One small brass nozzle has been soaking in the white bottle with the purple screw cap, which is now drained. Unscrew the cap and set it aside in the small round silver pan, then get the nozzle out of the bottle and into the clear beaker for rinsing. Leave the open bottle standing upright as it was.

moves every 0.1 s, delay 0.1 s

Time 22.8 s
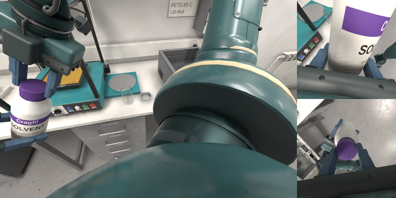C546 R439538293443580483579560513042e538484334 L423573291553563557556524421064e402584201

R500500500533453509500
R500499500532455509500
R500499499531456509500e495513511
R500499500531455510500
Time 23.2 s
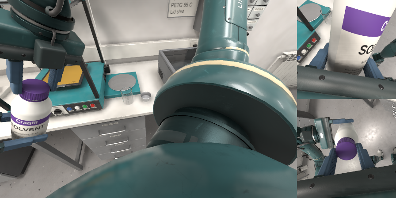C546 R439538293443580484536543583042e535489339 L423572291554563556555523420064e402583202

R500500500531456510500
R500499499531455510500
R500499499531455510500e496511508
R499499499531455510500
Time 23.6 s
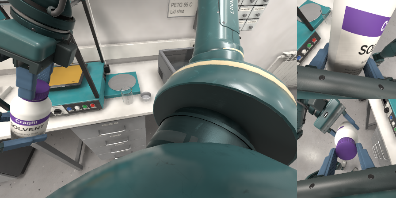C546 R439537293443580484470498596042e534493343 L423572291554563556555524420064e402583202

R499499500531455510500e495511508
R500499499531455510500
R500499499530455510500
R500499499531455510500e496510505
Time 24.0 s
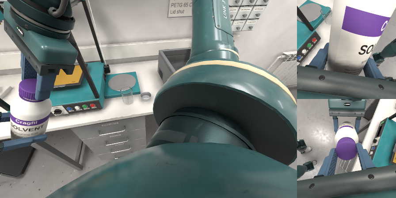C546 R439538293443580484424455546042e532497345 L423573291554563555555524420064e402583202

R500499499531455510500
R500499499530455509500
R500499499531454509500
R500499498531454509500e496508505
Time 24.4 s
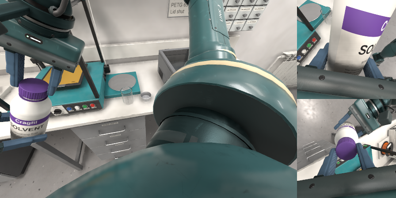C546 R439537293443580485427441466042e530500347 L423572291554563555555523420064e402583202

R500500498530455509500
R500500499530455509500
R500500499531454509500e497509505
R501499498531454509500
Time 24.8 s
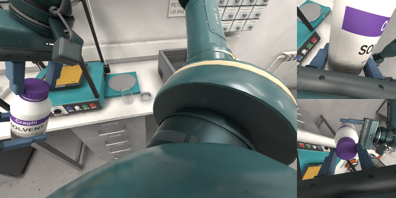C546 R439537293442580485470462413042e529502348 L423572291554563555555523420064e402583202

R500499499530455509500
R501500500529457509500
R502498500520472506500e498505502
R503496500508490502500
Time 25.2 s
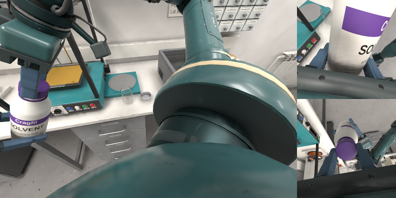C546 R440536293442580483535506407042e528505350 L423572291554563555555523420064e402583202

R502497500501498500500
hold
L500500500
hold
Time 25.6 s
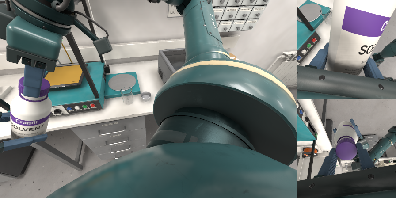C546 R440536293442580483537507407042e528505350 L423572291554563555555523420064e402583202

R501499500
R505494501
R510487503
R515483507499502499500
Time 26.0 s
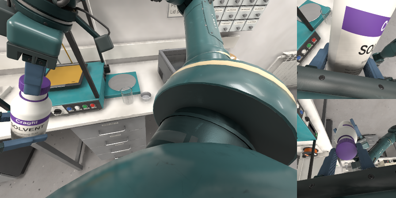C546 R442533294442580483537507407042e531505350 L423572291554563555555523420064e402583202

R519485513498504498500
R521499527495510496500
R521516541491518494500
R522528548489524492500
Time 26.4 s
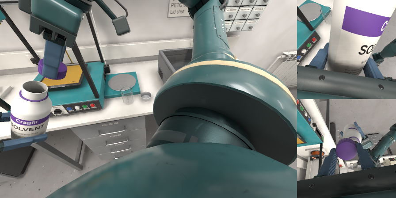C546 R451532305444582486522498402042e542512351 L423572291554563555555523420064e402583202

R522533547488528491500e529535502 L500500501500499500500
R521536545487532491500 L501504503501496499500
R521538545486534491500 L502509507503493498500
R521537543486536492500 L502512511505489497500
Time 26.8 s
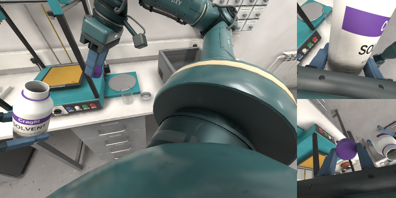C546 R461548326450587493475478406042e555526350 L423574292552562559560524423064e404585201

R520536540487536492500 L501513512506486496500
R519535538488537492500 L501512511507485495500
R518534537489537493500 L501511510508485494500
R518534536490537495500 L501510510508485494500
